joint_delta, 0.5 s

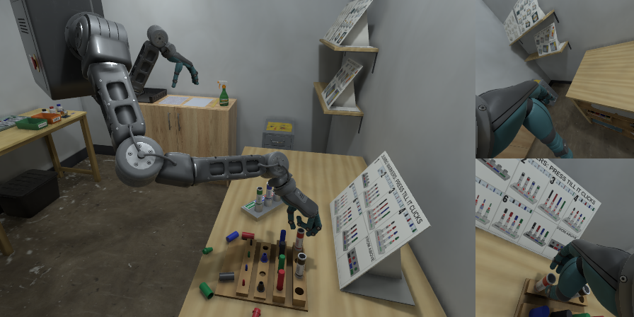R joints -15 40 17 85 11 -61 61, 387 -670 117, -1 0 -100, 40 -92 0, 33, tips 15 23 124, 24 71 125, 6 71 125, -10 40 66. L joints 20 -7 -27 128 -15 -115 18, 455 70 421, 0 0 -100, -100 0 0, 96, tips 15 12 123, 21 -106 124, 4 -106 125, -13 -107 122. Torso joints 569. Camera -189 -1026 669, 59 67 -44, 76 -65 2

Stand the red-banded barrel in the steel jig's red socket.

R513490487475487521504501t500500500i500501500m500500500r500500500
